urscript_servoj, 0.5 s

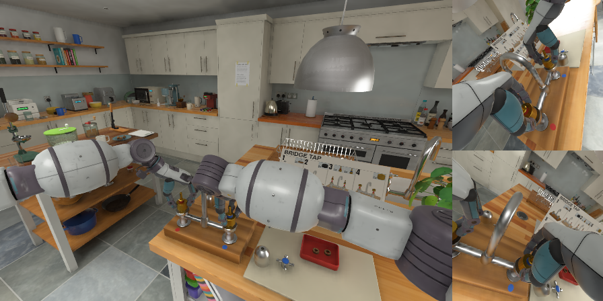R joints 98 2 -87 91 -135 97 -85, 683 246 148, 0 0 -100, 98 -17 0, 34, tips 21 30 153, 31 84 154, 6 85 154. L joints 88 75 -74 96 104 -56 -31, 683 441 146, 0 -1 -100, -69 72 -1, 34, tips 22 -30 153, 30 -85 155, 6 -85 155. Torso joints 526. Base. Head 23 22. Camera 166 36 619, 85 36 -38, 39 -92 0
servoj([1.7118, 0.0398, -1.5200, 1.5821, -2.3571, 1.6896, -1.4866]) # right
rq_move(182) # right
set_thumb([0.021, 0.030, 0.153]) # right
set_index([0.031, 0.084, 0.154]) # right
set_middle([0.006, 0.085, 0.154]) # right
servoj([1.5314, 1.3031, -1.2868, 1.6761, 1.8089, -0.9788, -0.5417]) # left
rq_move(181) # left
set_thumb([0.022, -0.030, 0.153]) # left
set_index([0.030, -0.085, 0.155]) # left
set_middle([0.006, -0.085, 0.155]) # left
set_torso([0.526])
set_base([0.000, 0.000, 0.0000])
set_head([0.4022, 0.3857])

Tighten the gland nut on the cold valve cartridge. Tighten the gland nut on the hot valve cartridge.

servoj([1.7192, 0.0754, -1.5279, 1.6158, -2.3510, 1.6039, -1.5890]) # right
rq_move(155) # right
set_thumb([0.021, 0.022, 0.153]) # right
set_index([0.030, 0.092, 0.154]) # right
set_middle([0.006, 0.093, 0.154]) # right
servoj([1.5347, 1.3198, -1.2974, 1.7205, 1.6998, -0.9346, -0.3480]) # left
rq_move(155) # left
set_thumb([0.022, -0.022, 0.153]) # left
set_index([0.029, -0.093, 0.155]) # left
set_middle([0.006, -0.093, 0.155]) # left
set_base([0.000, 0.000, -0.0002])
set_head([0.3995, 0.3861])
